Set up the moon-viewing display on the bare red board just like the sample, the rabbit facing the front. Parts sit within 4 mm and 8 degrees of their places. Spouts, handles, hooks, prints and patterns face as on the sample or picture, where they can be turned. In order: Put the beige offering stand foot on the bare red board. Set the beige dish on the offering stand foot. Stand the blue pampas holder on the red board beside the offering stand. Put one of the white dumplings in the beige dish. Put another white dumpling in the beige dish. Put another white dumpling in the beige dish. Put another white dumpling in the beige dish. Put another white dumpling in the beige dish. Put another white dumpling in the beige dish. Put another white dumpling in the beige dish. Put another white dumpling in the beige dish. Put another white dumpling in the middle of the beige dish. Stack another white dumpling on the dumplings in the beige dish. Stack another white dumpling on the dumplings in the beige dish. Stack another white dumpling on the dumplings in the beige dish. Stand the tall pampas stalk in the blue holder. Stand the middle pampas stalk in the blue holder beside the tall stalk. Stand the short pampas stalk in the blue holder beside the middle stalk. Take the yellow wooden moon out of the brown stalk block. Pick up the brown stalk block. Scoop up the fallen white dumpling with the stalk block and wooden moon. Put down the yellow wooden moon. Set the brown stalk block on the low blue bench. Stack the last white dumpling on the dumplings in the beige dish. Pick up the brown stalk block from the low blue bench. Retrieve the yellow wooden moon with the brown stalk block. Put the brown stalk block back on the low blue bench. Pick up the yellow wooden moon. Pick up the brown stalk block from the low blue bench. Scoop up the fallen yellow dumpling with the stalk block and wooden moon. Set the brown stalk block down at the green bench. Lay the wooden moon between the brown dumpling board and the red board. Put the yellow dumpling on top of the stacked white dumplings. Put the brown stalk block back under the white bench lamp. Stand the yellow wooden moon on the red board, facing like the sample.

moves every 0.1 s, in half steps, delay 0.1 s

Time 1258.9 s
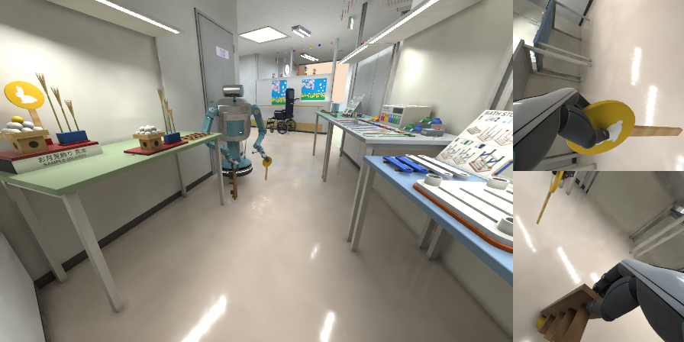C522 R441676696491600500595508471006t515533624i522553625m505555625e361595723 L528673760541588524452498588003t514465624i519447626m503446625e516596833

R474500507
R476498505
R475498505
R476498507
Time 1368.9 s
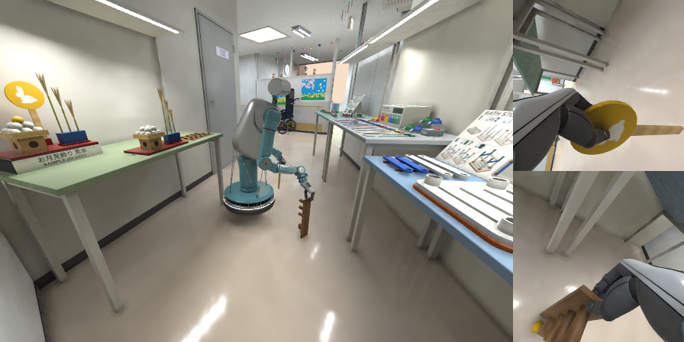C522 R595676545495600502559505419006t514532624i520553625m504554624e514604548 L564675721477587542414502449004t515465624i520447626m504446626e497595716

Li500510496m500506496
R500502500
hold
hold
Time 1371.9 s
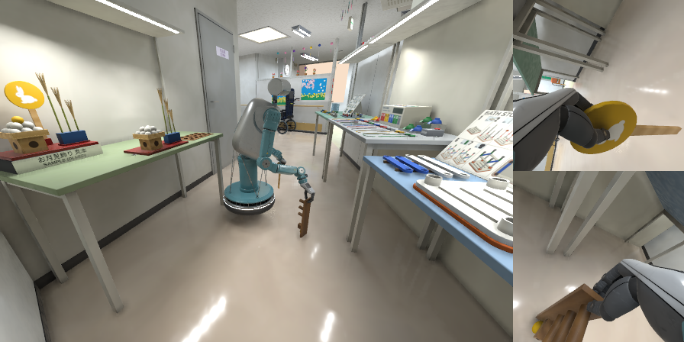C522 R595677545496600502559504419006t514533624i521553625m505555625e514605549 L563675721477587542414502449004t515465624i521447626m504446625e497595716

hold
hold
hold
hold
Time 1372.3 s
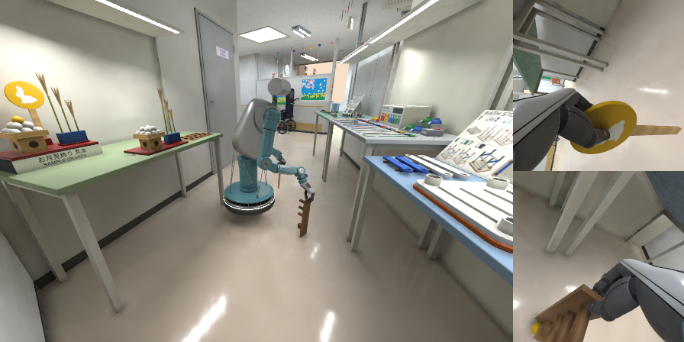C522 R595677545496600502559504419006t514533624i521553625m505555625e514605549 L563675721477587542414502449004t515465624i521447626m504446625e497595716

hold
hold
hold
hold
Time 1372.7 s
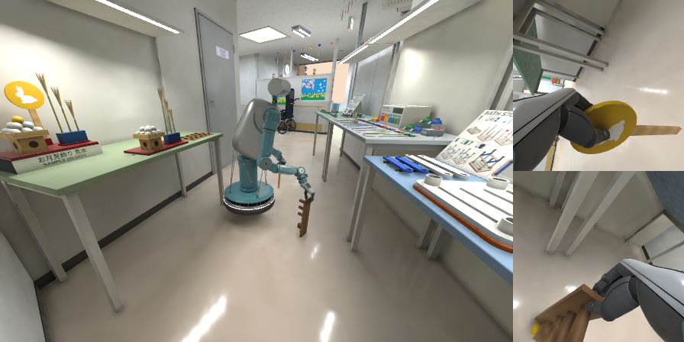C522 R595677545496600502559504419006t514533624i521553625m505555625e514605549 L563675721477587542414502449004t515465624i521447626m504446625e497595716

Rt505531486
hold
hold
hold
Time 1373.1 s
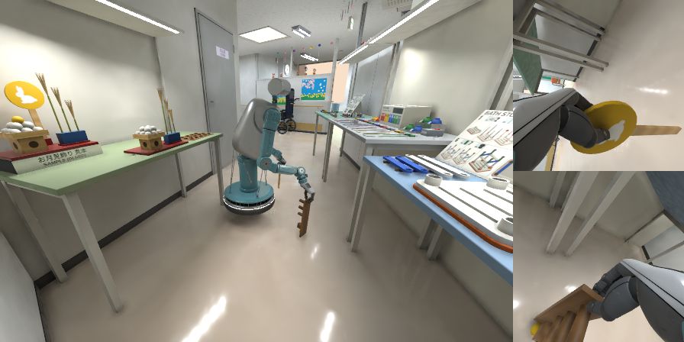C522 R595677545496600502559505419006t514533624i521553625m505555625e514605549 L563675721477587542414502449004t515465624i521447626m504446625e497595716

Lm500505498
hold
hold
hold
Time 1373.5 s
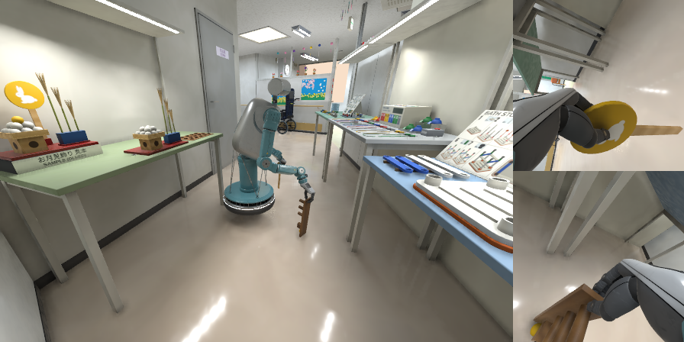C522 R595677545496600502559505419006t514533624i521553625m505555625e514605549 L563675721477587542414502449004t515465624i521447626m504446625e497595716

hold
Rt505528489i498481491m499491496
Rt504521493i498486494m499494498
Rt503515495i499489495m500496498
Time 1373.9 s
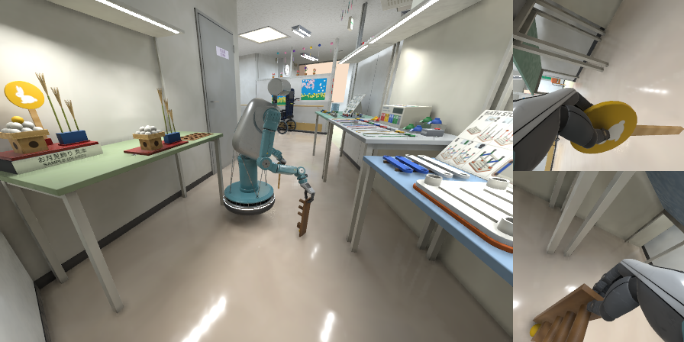C522 R595677545496600502559505419006t514533624i521553625m505555625e514605549 L563675721477587542414502449004t515465624i521447626m504446625e497595716

Rt503512497i500491497
Rt502509498i501493498m500498499
Rt501508498i499494498
Rt501507498i499495498m500499500
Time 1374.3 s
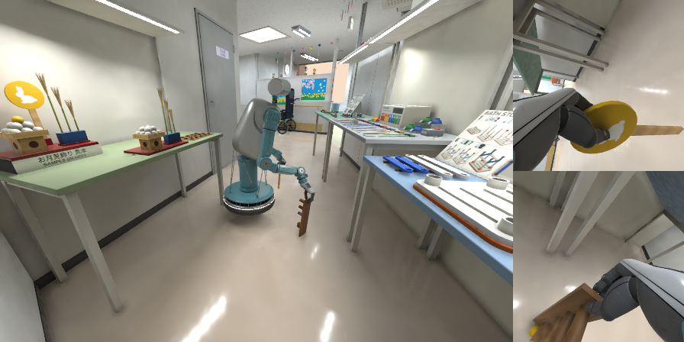C522 R595677545496600502559505419008t515532625i522553626m504555625e514605549 L563675721477587542414502449004t515465624i521447626m504446625e497595716

R498506500t501506499i499496498
Rt501505499m500499500
R498506502i500496499
R498506502t500505499i500497499
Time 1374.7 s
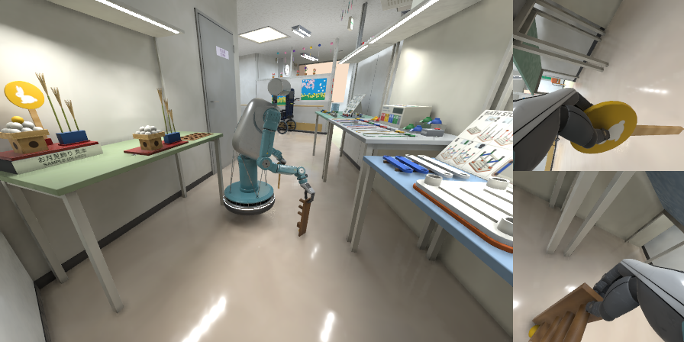C522 R595677545496600502559504419009t515531625i521554625m504556625e514605549 L563675721477587542414502449004t515465624i521447626m504446625e497595716

Rt500504499
hold
Rm500500499
hold
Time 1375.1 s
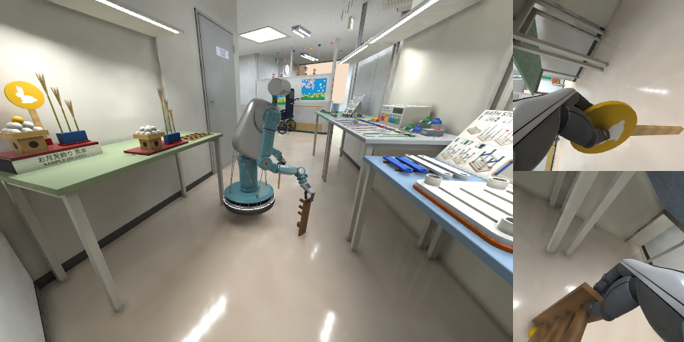C522 R595678545496600502559505419009t515531625i521554625m504555626e514605549 L563675721477587542414502449004t515465624i521447626m504446625e497595716

hold
Rt499504499i500497499
Rt500508498i500495498m500498500
Rt500514496i499491497m500496499
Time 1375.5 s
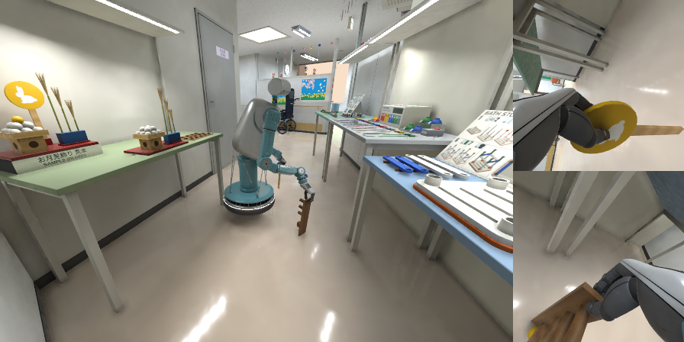C522 R595678545496600502559505419009t515531625i521554625m504556625e514605549 L564675721477587542414502449004t515465624i521447626m504446625e497595716

Rt501518494i499488495m501495498
Rt501518494
Rt501518494i499488495m500495498
hold
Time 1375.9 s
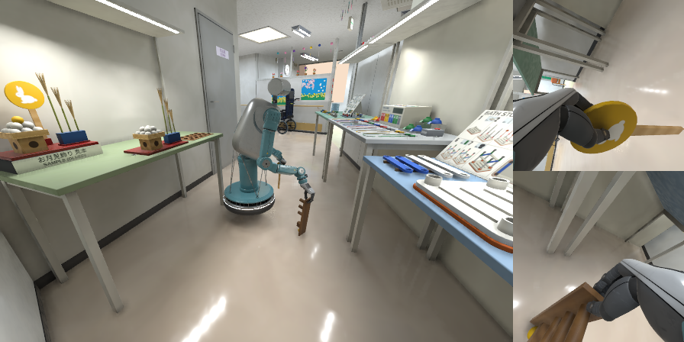C522 R595678545495600502559505419007t515532624i522553625m505555625e514605549 L563675721477587542414502449004t515465624i521447626m504446625e497595716

hold
R500500498
R500496498
R503492496
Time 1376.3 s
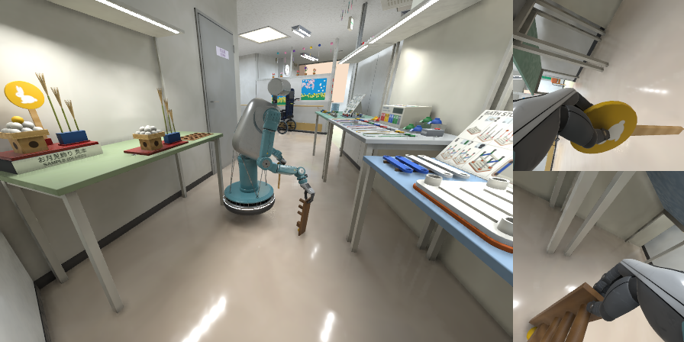C522 R595678545495600502559505419007t514532624i522553625m504555625e514605549 L563675721477587542414502449004t515465624i521447626m504446625e497595716

R505484497
R505472495
R505466493
R505464493
